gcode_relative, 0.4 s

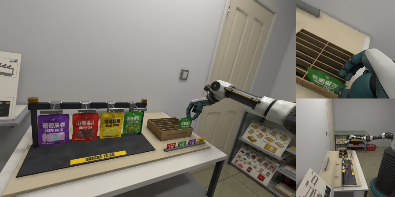R 454 -709 982, 14 22 -97, 83 -56 0, 18, tips 15 30 124, 24 64 125, 6 63 125, -10 40 66, -22 39 60. Base. Camera 357 63 1230, 44 -87 -24, -87 -48 14

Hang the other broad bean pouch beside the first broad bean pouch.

G91 G1 X-0.3 Y0.0 Z-0.8 A0.0 B0.0 C0.0 S10.1
M100 (thumb) 0.0 4.2 0.0
M100 (index) 0.0 -4.1 0.0
M100 (middle) 0.0 -5.1 0.0
